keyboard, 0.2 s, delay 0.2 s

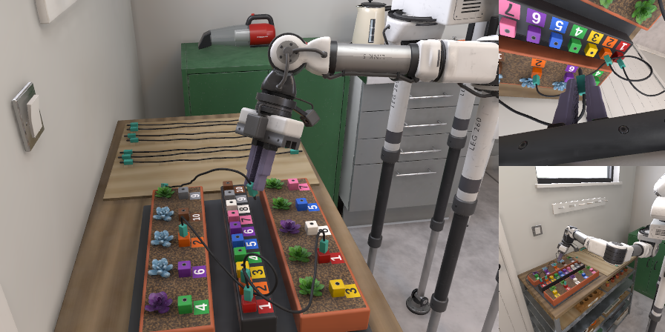R 5 408 678, -26 89 -37, 70 -9 -71, 11. Base. Camera 609, -1 48 87, 100 1 0

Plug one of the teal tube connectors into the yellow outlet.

> a4 f32 s17 k2 q2 j4 x11
